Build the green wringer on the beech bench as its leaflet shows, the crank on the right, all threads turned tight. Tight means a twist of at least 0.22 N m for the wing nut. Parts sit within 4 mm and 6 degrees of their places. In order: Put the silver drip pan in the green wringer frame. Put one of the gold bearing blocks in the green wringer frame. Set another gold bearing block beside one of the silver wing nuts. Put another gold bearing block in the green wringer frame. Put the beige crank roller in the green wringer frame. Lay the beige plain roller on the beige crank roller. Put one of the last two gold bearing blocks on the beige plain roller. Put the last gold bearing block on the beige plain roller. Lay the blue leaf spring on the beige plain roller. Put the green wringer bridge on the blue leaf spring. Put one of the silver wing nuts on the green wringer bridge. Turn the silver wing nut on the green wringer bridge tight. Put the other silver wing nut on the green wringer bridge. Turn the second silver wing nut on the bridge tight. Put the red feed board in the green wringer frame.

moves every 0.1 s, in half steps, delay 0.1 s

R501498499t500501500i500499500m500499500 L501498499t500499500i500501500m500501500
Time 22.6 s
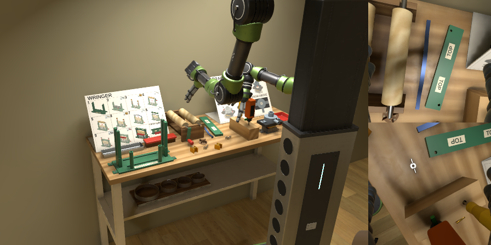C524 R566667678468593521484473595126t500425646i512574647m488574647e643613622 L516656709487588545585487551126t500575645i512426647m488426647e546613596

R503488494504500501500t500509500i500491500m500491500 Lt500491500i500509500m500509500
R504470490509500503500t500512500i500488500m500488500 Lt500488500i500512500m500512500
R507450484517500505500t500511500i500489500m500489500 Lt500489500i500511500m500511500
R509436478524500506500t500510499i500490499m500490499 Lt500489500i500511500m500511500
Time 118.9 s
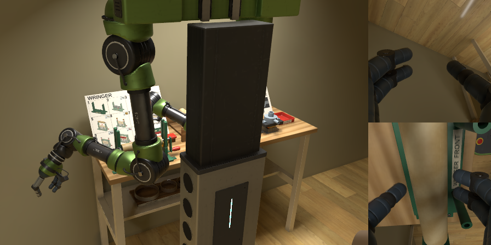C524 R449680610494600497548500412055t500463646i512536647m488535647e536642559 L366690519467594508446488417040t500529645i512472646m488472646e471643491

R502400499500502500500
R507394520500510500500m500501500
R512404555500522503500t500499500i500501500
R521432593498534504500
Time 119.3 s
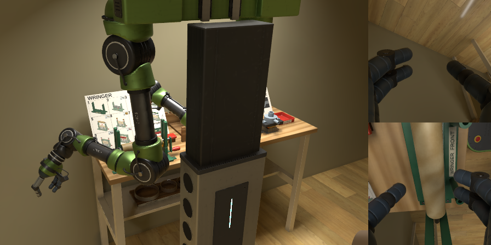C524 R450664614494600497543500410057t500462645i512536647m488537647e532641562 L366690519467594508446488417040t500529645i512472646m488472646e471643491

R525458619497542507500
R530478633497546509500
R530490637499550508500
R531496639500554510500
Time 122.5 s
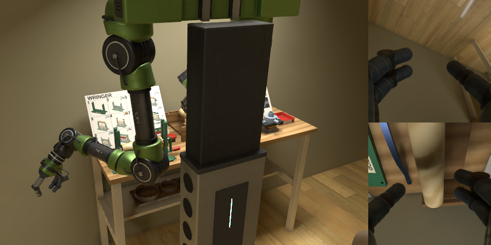C524 R506673701484594530412500453057t500462645i512537647m488537647e534629597 L366690519467594508446488417040t500529645i512472646m488472646e471643491

hold
R496508501
R493520505
R491538511
R490548514
R490552514
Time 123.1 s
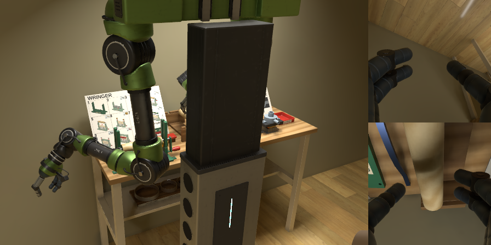C524 R505677703484594530412500453057t500462645i512537647m488537647e533628599 L366690519467594508446488417040t500529645i512472646m488472646e471643491

R492548513
R494536509
R497524507
hold
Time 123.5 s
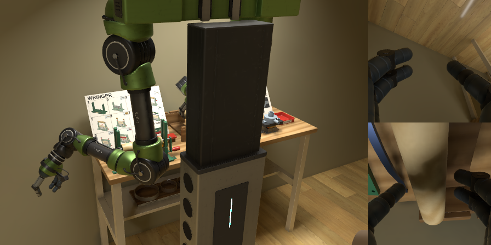C524 R503685705484594530412500453057t500462645i512537647m488537647e532626601 L366690519467594508446488417040t500529645i512472646m488472646e472643491

R500504500500502500500
hold
hold
hold
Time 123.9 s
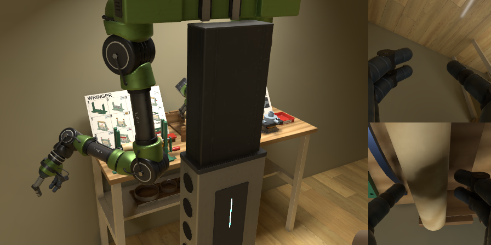C524 R503686706484594530412500453057t500462645i512537647m488537647e532625602 L366690519467594508446488417040t500529645i512472646m488472646e472643491

Rt500504500i500496500m500496500
Rt500512500i500488500m500488500
R502498499t500512500i500488500m500488500
Rt500503500i500498500m500498500
Rt500510497i500494498m500493498
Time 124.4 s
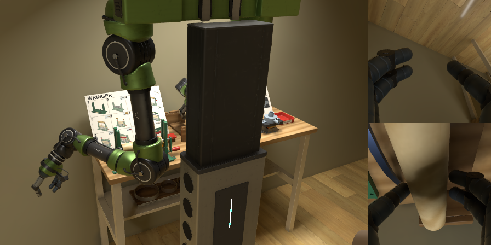C524 R503686706484594530411500453040t500470646i512528647m488528647e532625602 L366690519467594508446488417040t500529645i512472646m488472646e472643491

Rt500521492i500485495m500485495
Rt500529488i500478493m500478493
Rt500526489
R500494497t500527489i500476492m500476492
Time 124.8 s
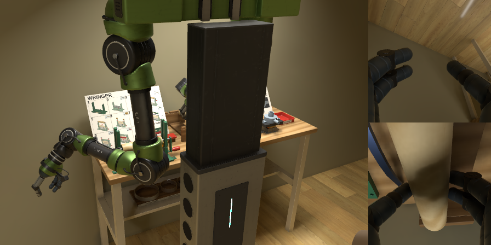C524 R503686706484594530412500453037t500473644i512528646m488528646e532625602 L366690519467594508446488417040t500529645i512472646m488472646e472643491

R502486499500498500500t500527490
R502474499
R502454499
R503436498500498500500
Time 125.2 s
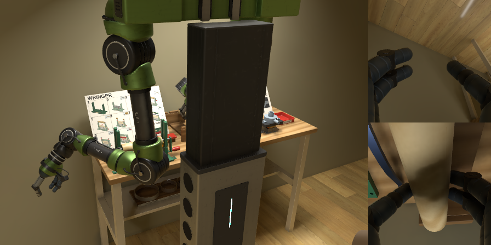C524 R503684706484594530412500453037t500473644i512528646m488528646e532626602 L366690519467594508446488417040t500529645i512472646m488472646e472643491

R502410499500494500500
R502390499500488500500
R502372499500480500500
R502364496500472500500
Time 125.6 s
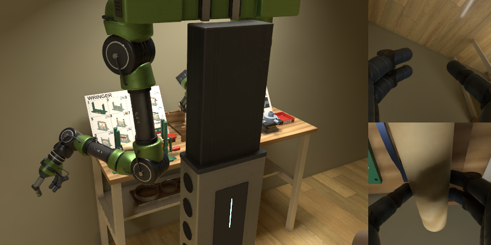C524 R503670706483594529414500449037t500473644i512528646m488528646e533626602 L366690519467594508446488417040t500529645i512472646m488472646e472643491

R499360491500466500500
R492362481500464500500
R477376457499462498500
R463394433499460498500
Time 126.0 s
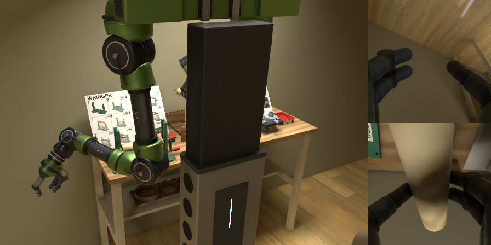C524 R502648704478594526425500434037t500473644i512528646m488528646e533625603 L366690519467594508446488417040t500529645i512472646m488472646e472643491

R448426407497456500500
R437454393497456500500
R433478383497454500500
R431492380500454500500
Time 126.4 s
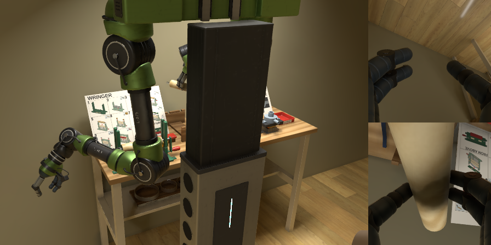C524 R493636689473594519444500417037t500473644i512528646m488528646e531629597 L366690519467594508446488417040t500529645i512472646m488472646e472643491

R430498378500452500500
R428498379500452500500
R429498381497452500500
R429498381497452500500
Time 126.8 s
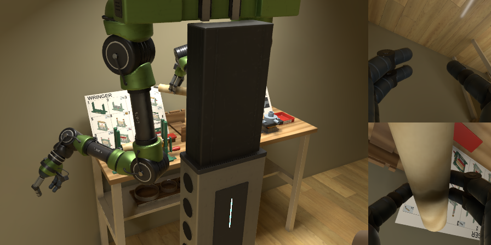C524 R482635670469594511468501405037t500473644i512528646m488528646e531634586 L366690519467594508446488417040t500529645i512472646m488472646e472643491

R431498380497454500500
R431498380500454500500
R431498380500454500500
R431496380500454500500
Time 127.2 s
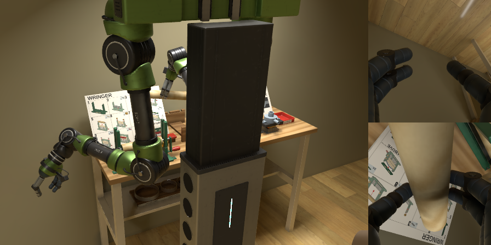C524 R470635650468595502495501400037t500473644i512528646m488528646e530637578 L366690519467594508446488417040t500529645i512472646m488472646e471643491

R432496382497456500500
R432496382497456500500
R430500383497458500500
R432504382500460500500
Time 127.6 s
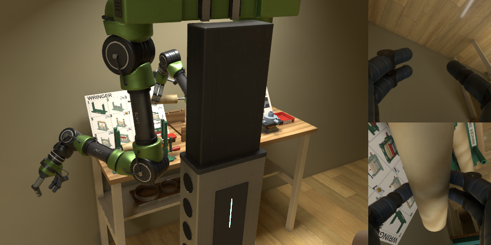C524 R458635630469595494520500402037t500473644i512528646m488528646e529638572 L366690519467594508446488417040t500529645i512472646m488472646e471643491

R435516387500464500500
R441530398500466500500
R460550428500472500500
R480564460498478501500
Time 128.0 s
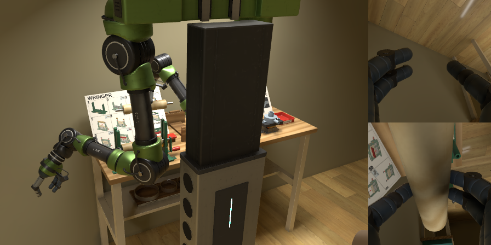C524 R447639611472595487541500409037t500473644i512528646m488528646e528639566 L366690519467594508446488417040t500529645i512472646m488472646e471643491

R495562486498486501500
R502550496
R504534499
R504522499
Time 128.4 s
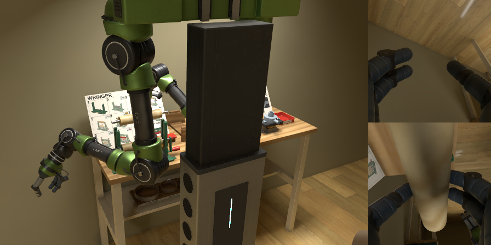C524 R445649608473595485548500412037t500473644i512528646m488528646e533641563 L366690519467594508446488417040t500529645i512472646m488472646e471643491

hold
R502502499
hold
hold
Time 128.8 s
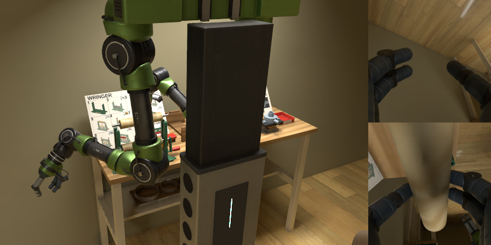C524 R445652608472595485548500412037t500473644i512528646m488528646e534641563 L366690519467594508446488417040t500529645i512472646m488472646e471643491

hold
Rt500526491
hold
R504496499
hold
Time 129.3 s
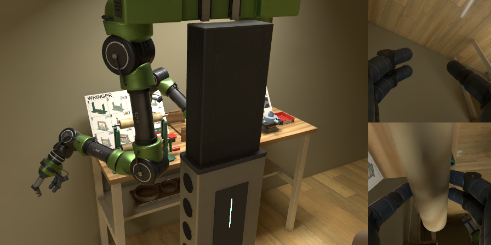C524 R445652608472595485548500412037t500473644i512527646m488527646e534641563 L366690519467594508446488417040t500529645i512472646m488472646e471643491

hold
R504506499
R503514500501502502500
R503520500
R503518500
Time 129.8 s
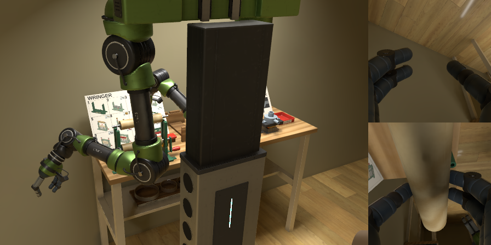C524 R445654608472595485547500412037t500473644i512527646m488527646e535642562 L366690519467594508446488417040t500529645i512472646m488472646e471643491

R503516500
R504514499
R503520498
R503530498
